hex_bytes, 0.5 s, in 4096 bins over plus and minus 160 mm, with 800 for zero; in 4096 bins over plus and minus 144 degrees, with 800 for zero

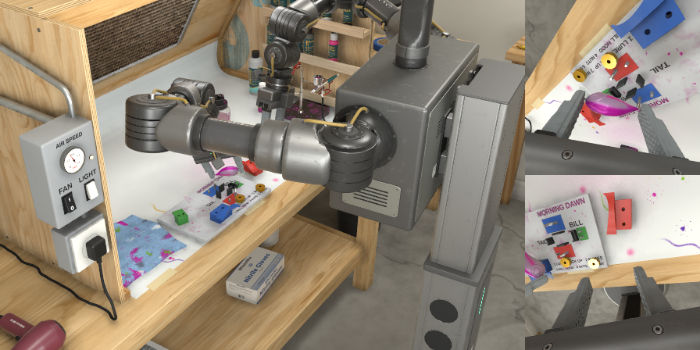R 18 874 1604, -14 97 -19, 57 24 79, 53. L -98 921 1483, 24 90 35, -97 24 4, 67. Base. Camera 1025, 0 53 85, 100 1 0

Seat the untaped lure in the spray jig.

7F0A3777A76B7FE80285C7768568A374A88B664694800800800
